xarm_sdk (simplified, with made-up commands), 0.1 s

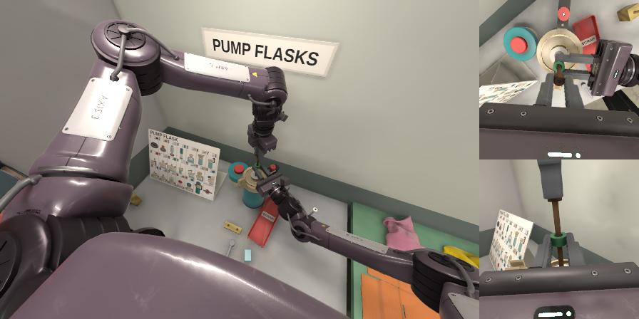R 528 125 302, 60 80 2, 80 -60 0, 20. L 529 127 376, 0 1 -100, -60 -80 -1, 16. Camera 128 31 845, 58 26 -77, 40 -92 0
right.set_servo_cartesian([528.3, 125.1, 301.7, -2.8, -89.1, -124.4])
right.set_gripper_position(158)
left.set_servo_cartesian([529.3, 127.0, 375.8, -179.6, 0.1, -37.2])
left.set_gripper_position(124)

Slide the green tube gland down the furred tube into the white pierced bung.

right.set_servo_cartesian([527.7, 124.7, 300.1, -181.7, -89.8, 54.4])
right.set_gripper_position(251)
left.set_servo_cartesian([529.1, 126.3, 380.6, -180.0, -0.1, -37.2])
left.set_gripper_position(71)
